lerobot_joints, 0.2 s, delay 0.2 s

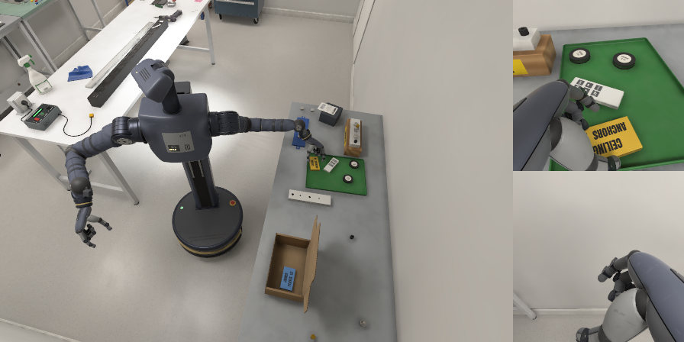R joints -18 61 21 134 47 -62 81, 469 -331 1052, 37 53 -77, 82 -57 0, 47, tips 15 4 124, 15 89 126, 6 43 75, -10 40 66, -21 39 60. L joints -44 12 84 94 69 -55 15, 48 705 891, 56 -5 -83, -9 -100 0, 45, tips 15 -6 124, 15 -87 126, 6 -44 74, -10 -40 66, -21 -39 59. Torso joints 749. Base. Camera 986 249 2126, -59 7 -81, 11 99 1
{"right_j1.pos": -17.6, "right_j2.pos": 60.7, "right_j3.pos": 20.7, "right_j4.pos": 133.7, "right_j5.pos": 47.3, "right_j6.pos": -61.6, "right_j7.pos": 81.2, "right_grip.pos": 49, "right_thumb_x.pos": 15.2, "right_thumb_y.pos": 4.2, "right_thumb_z.pos": 124.2, "right_index_x.pos": 15.4, "right_index_y.pos": 88.7, "right_index_z.pos": 125.5, "right_middle_x.pos": 5.9, "right_middle_y.pos": 43.4, "right_middle_z.pos": 74.6, "right_ring_x.pos": -10.0, "right_ring_y.pos": 40.4, "right_ring_z.pos": 66.2, "right_little_x.pos": -21.3, "right_little_y.pos": 39.1, "right_little_z.pos": 59.9, "left_j1.pos": -43.9, "left_j2.pos": 11.6, "left_j3.pos": 84.3, "left_j4.pos": 94.5, "left_j5.pos": 69.4, "left_j6.pos": -54.7, "left_j7.pos": 15.5, "left_grip.pos": 47, "left_thumb_x.pos": 15.0, "left_thumb_y.pos": -5.8, "left_thumb_z.pos": 124.3, "left_index_x.pos": 15.2, "left_index_y.pos": -87.1, "left_index_z.pos": 125.9, "left_middle_x.pos": 6.2, "left_middle_y.pos": -43.9, "left_middle_z.pos": 74.2, "left_ring_x.pos": -10.0, "left_ring_y.pos": -40.0, "left_ring_z.pos": 65.9, "left_little_x.pos": -21.4, "left_little_y.pos": -39.4, "left_little_z.pos": 59.5, "t1.pos": 749.0, "forward.pos": 0.0, "left.pos": 0.0, "turn_left.pos": 0.0}

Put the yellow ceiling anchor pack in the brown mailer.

{"right_j1.pos": -17.6, "right_j2.pos": 60.7, "right_j3.pos": 20.7, "right_j4.pos": 133.7, "right_j5.pos": 47.2, "right_j6.pos": -61.6, "right_j7.pos": 81.2, "right_grip.pos": 49, "right_thumb_x.pos": 15.2, "right_thumb_y.pos": 4.2, "right_thumb_z.pos": 123.8, "right_index_x.pos": 15.4, "right_index_y.pos": 88.9, "right_index_z.pos": 125.5, "right_middle_x.pos": 5.9, "right_middle_y.pos": 43.5, "right_middle_z.pos": 74.7, "right_ring_x.pos": -10.1, "right_ring_y.pos": 40.8, "right_ring_z.pos": 66.3, "right_little_x.pos": -20.5, "right_little_y.pos": 39.1, "right_little_z.pos": 59.9, "left_j1.pos": -42.9, "left_j2.pos": 12.2, "left_j3.pos": 83.5, "left_j4.pos": 92.4, "left_j5.pos": 69.1, "left_j6.pos": -53.7, "left_j7.pos": 14.2, "left_grip.pos": 46, "left_thumb_x.pos": 15.0, "left_thumb_y.pos": -5.3, "left_thumb_z.pos": 124.3, "left_index_x.pos": 15.7, "left_index_y.pos": -86.9, "left_index_z.pos": 125.9, "left_middle_x.pos": 6.3, "left_middle_y.pos": -43.2, "left_middle_z.pos": 73.7, "left_ring_x.pos": -10.1, "left_ring_y.pos": -40.1, "left_ring_z.pos": 65.8, "left_little_x.pos": -21.0, "left_little_y.pos": -39.3, "left_little_z.pos": 59.2, "t1.pos": 749.0, "forward.pos": 0.1, "left.pos": 0.0, "turn_left.pos": 0.0}
